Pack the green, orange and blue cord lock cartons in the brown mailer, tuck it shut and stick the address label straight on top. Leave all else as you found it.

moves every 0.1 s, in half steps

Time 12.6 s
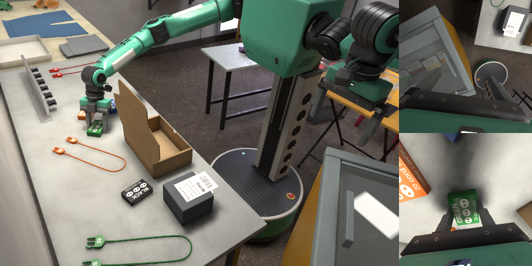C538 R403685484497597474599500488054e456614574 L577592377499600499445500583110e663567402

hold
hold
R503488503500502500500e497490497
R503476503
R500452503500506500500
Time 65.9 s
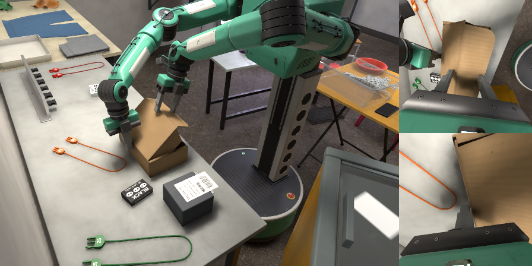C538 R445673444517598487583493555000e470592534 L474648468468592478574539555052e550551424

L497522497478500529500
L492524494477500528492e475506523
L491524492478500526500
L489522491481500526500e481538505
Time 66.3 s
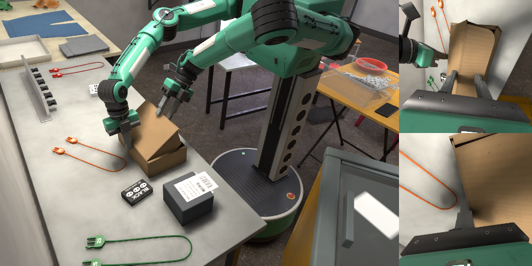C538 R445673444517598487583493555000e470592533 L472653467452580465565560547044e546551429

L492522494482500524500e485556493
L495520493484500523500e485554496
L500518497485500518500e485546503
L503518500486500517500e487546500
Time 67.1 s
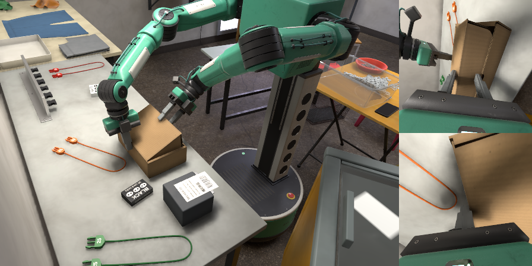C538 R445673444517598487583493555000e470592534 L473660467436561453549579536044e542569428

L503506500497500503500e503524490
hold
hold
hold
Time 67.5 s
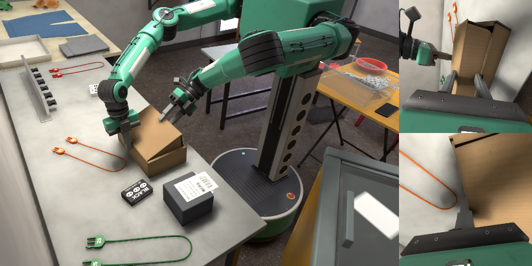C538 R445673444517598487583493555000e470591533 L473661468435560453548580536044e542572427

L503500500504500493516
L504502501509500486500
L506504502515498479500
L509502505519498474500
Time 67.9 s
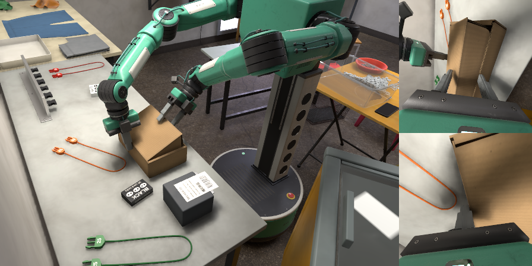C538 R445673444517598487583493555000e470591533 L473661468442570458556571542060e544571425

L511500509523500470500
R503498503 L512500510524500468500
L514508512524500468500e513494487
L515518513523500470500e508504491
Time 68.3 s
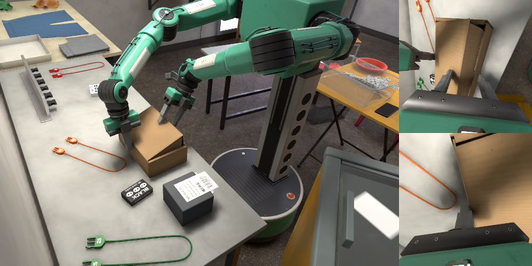C538 R445673444517598487583493555000e470592533 L475662469457585469568553551061e547568422

L515526510519500474500e503510497
L512530507514500480500e498518499
L509532505509502486500e496528499
L505528504504500493500
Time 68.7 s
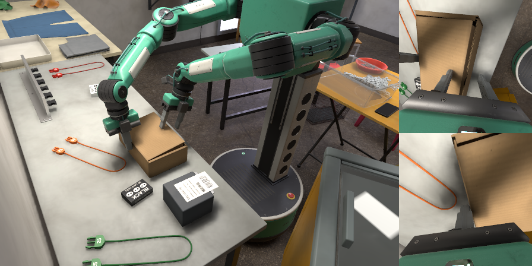C538 R445673444517598487583493555000e470591533 L477668471471593480576536555060e547571421

L503522503501500496500
L503516503
L503506503501500498500
hold
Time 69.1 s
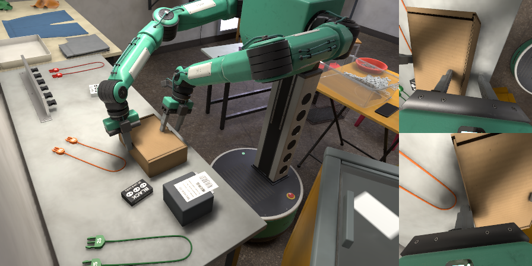C538 R445673443517598487583493555000e470591533 L478671471472594480576534555061e547573421

L502500501
hold
L502498501
R497492500500502503500 L502490501497500503500
R494482498502504504500 L503476500494500508500
R494462498503508505500 L506452500491500514503
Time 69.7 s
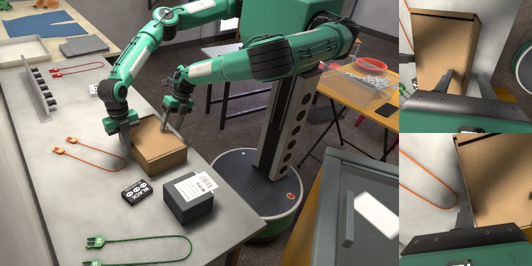C538 R444672443516598487584494554000e470591533 L478669471470593478575537555060e547572421

R496444499502510507500 L513434497487502518480
R500430503504512508500 L526432485486502520500e526454485
R508426509504512508500 L537440468485500521500e536454478
R529436522504512508500e483436527 L549458445485500521500
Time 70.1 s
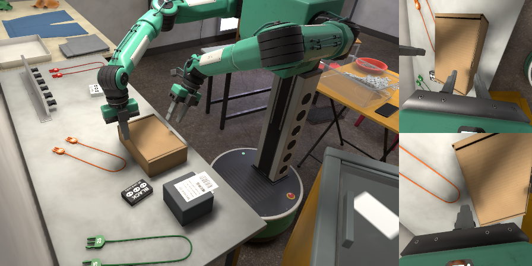C538 R443661443510599488588496548000e468581535 L481658469459587471570550551040e552563418

R545448533505512507500e482432537 L556472427486502520500
R549464535503510505500e486442532 L561480418486502520500
R538480529503506503500 L562484416486500520500e588520435
R520490517 L559482417485500521500e604542428
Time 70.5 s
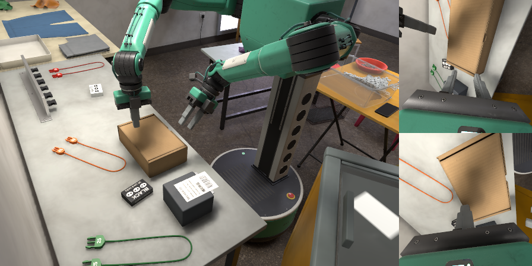C538 R452651449504599490591500540000e465567543 L494651451445575462561567543040e568561406

R508498506 L559484417485500521500e616558430
R503500503500500500500 L561486418483500520500e625568438
L561488421483500520500e633566447
L563502422486502520500e641576462
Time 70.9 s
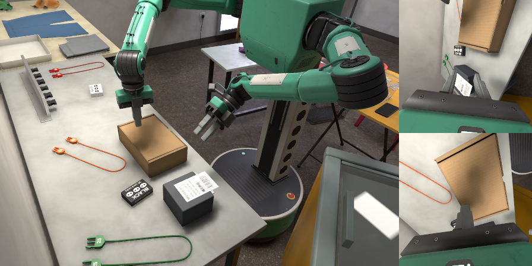C538 R453651450504599491592500540000e464567543 L507649433435561455550579535040e595574393

L563512425485502521500e638568472
Re501510496 L564520426485500521500e635564488
L559520432486500520500e621552499
L546514448490500515500e598536504
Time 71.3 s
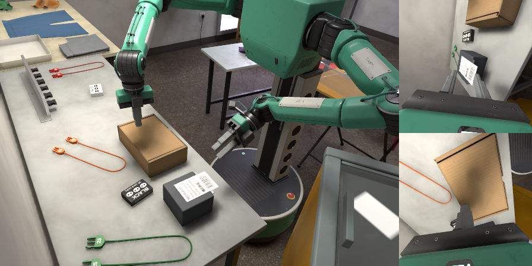C538 R453651450504599491592500540000e464567543 L520652417427546450538589527040e623587390

L531510466491502511500e567528507
R500498503 L516504484e535518505
hold
hold
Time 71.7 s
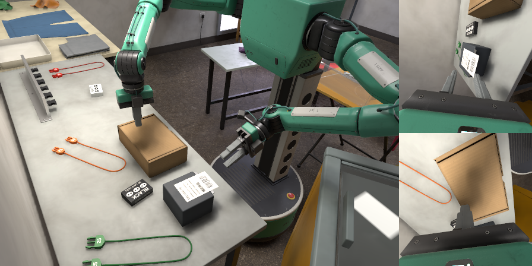C538 R453651450504599491592500540000e464567543 L524654412424541449534591523040e633590391

L500498503
L500500500499500502500
L496508499496500505500
L491520498495500509500
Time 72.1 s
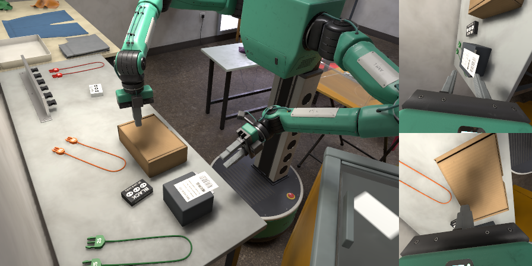C538 R453651450504599491592500540000e464567543 L524655412424539448533592522040e633591391

L482532493491502514500
L478540489490502515500
R500498503 L475534487493502512500
L473522485495500506500
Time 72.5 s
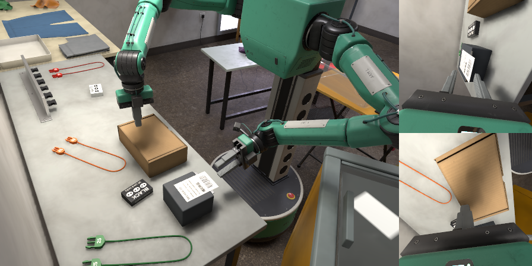C538 R453651450504599491592500540000e464567543 L519662409420529447524596517040e627598391

L473512485497500503500e470504498
L476508485
L481504489
L487504494
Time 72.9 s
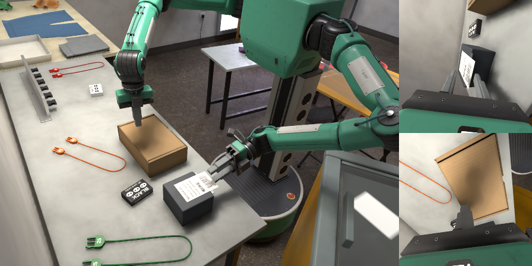C538 R453651450504599491592500540000e464567543 L514665406420527447523596516040e623598391

L494500498
hold
hold
L500498503500500500460
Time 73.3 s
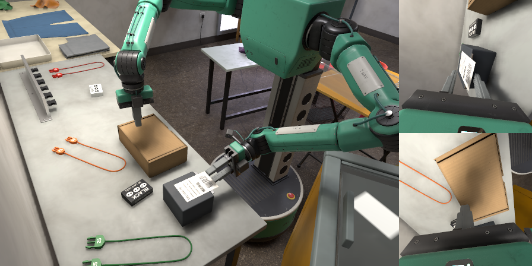C538 R453651450504599491592500540000e464567543 L513665405420528447523596516040e622599391

hold
hold
hold
hold
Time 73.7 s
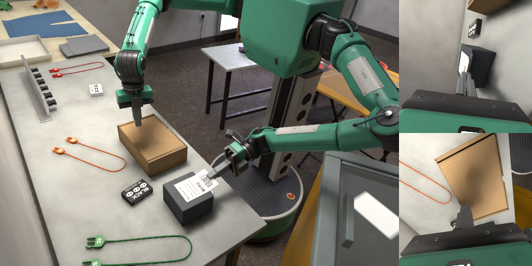C538 R453651450504599491592500540000e464567543 L513665405420528447523596516000e622599391

hold
hold
L500498503
hold
L499498504
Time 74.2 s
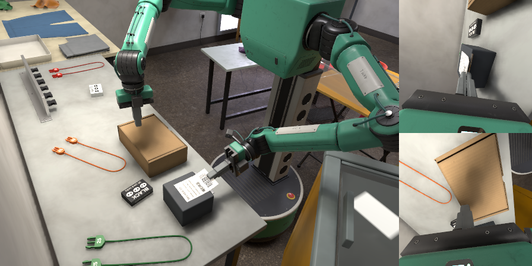C538 R453651450504599491592500540000e464567543 L513665405420528447523596516000e622599391

hold
hold
L499490504
L499480507
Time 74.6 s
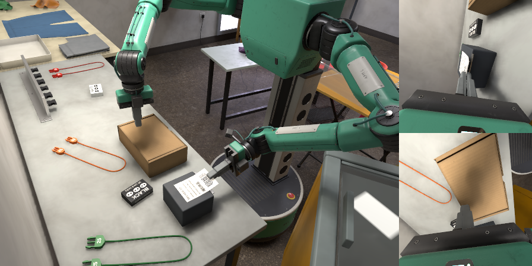C538 R453651450504599491592500540000e464567543 L513664405420528447523596516000e622599391

L498462514
L495448522
L483438536500498500500e473480498
L469442550
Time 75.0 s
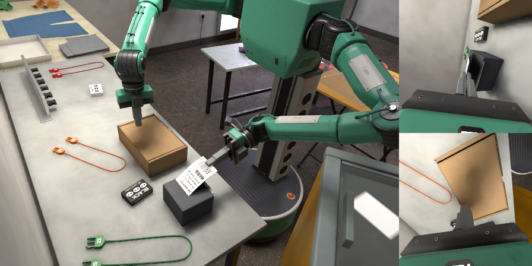C538 R453651450504599491592500540000e464567543 L511655410420528447523596516000e621595391

L449460567498498499500
L439480576e393518512
L432492584499498502500e378524521
L431498586499496502500e378528528
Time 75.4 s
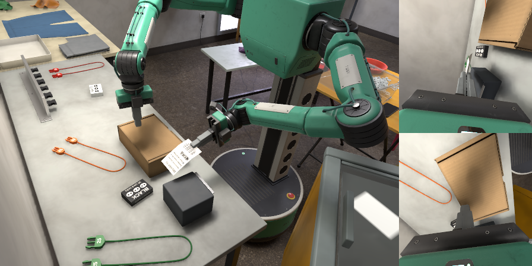C538 R453651450504599491592500540000e464567543 L498650426421528445522596516000e602597393

L430498587e380530538
L430500587500498500500e386526543
L431498586500498500500e392528551
L431500586e398528556
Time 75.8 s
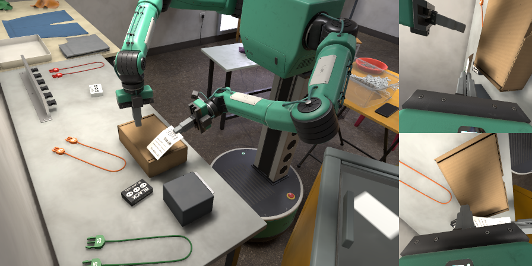C538 R453651450504599491592500540000e464567543 L483650444422528444522596517000e578603401

L431498586500498500500e403522560
L435498581
L449498564500498500500
L466498544
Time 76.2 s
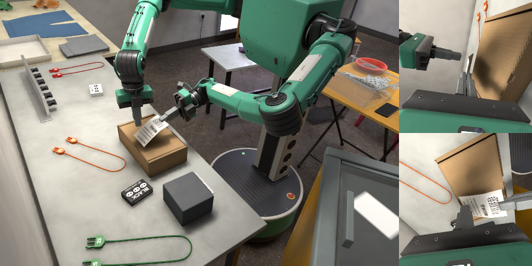C538 R453651450504599490592500540000e464567543 L471651457423528443522596517000e560608413

L484496523
hold
L503498500
hold
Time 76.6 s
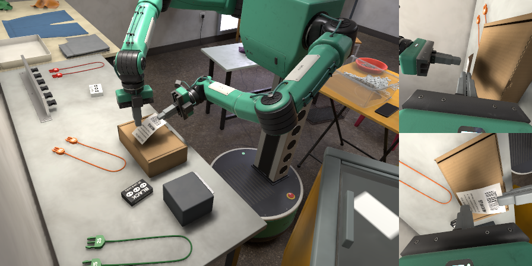C538 R453651450504599491592500540000e464567543 L469650460423528442522596517000e557609416

hold
hold
hold
L503498500
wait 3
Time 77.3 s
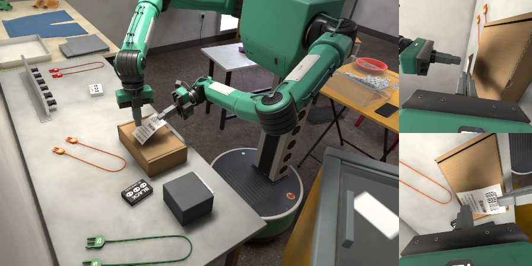C538 R453651450504599491592500540000e464567543 L469650460423528443522596517000e558609415

R503504503 L502504504
R505514504500502500500 L502512507499502502500
R506526505500504500500 L502522510
R508532506500504500500 L501528511500502500500e494508508
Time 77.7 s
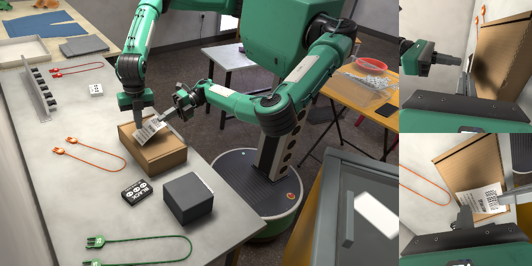C538 R454655450504599490592500538000e464569543 L469654461422527443522596516000e557611416

R508536506500504500500 L504528511500502500500e495512509
R506534505 L507524511500502500500e499514507
R505530504 L509526511
R503526503 L508522506
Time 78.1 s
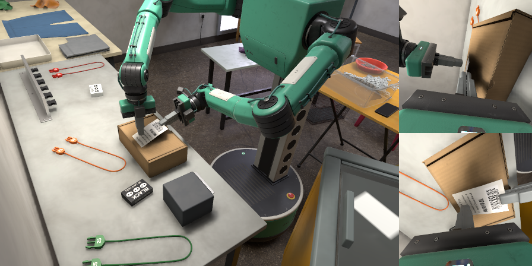C538 R454661451504599490593500537000e464572543 L470659463422527444522596516000e557613418

R503522503 L506518505
R502514501 L505510504500500500513
R502508501 L503504503
R503508503
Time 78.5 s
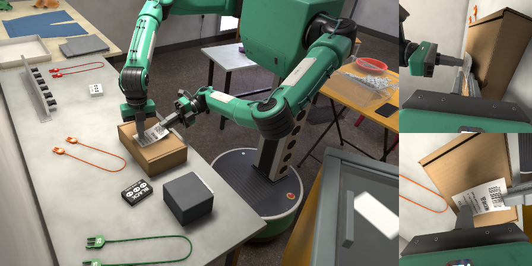C538 R454666451504599490593500537000e464575542 L471662463422528444522596517013e557615418

R503510503
R500512503
R500510503
R502508501
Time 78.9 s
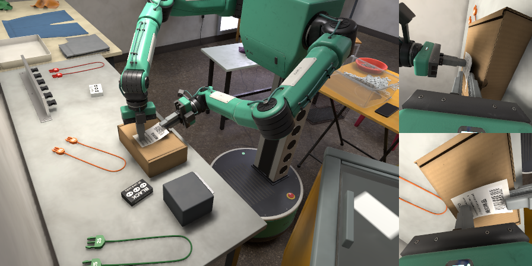C538 R455668451504599490593500537000e464577542 L471662463422528444522596517013e557615418

hold
hold
hold
hold
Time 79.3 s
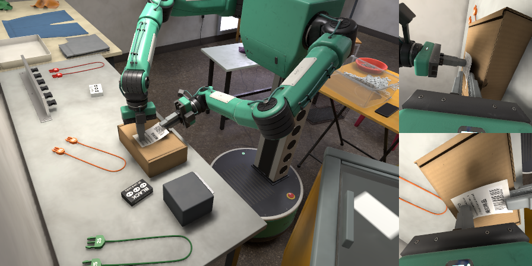C538 R455668451504599490593500537000e464577542 L471662463422528444522596516013e557615418

L506496505
L514492509
L521488515
L529486519
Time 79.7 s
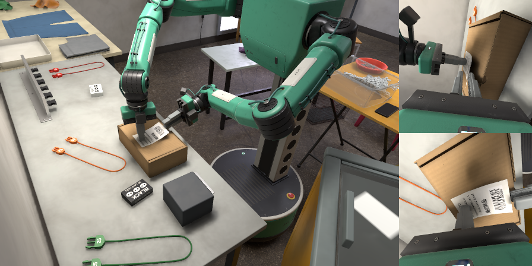C538 R455668451504599491593500537000e464577542 L474660465422528444522596516013e557615418

L541482516501500498500e504492493
Re505502491 L553478508502500494500
R503500503 L568472494506500490500
R505496504 L579468480510500488540
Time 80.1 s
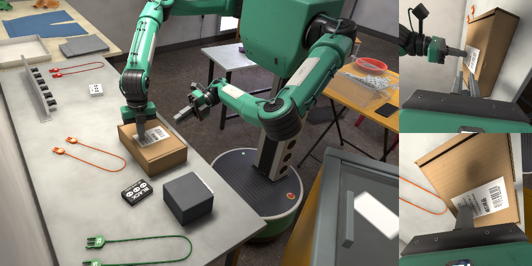C538 R455668451504599490593500537000e465576541 L484657467423532445526595519013e561613415

R512492510 L581464463512500486540
R523488516 L572462451510500485540e574456440
R530490523 L563462438511498483540
R533498525 L558464428511498483533
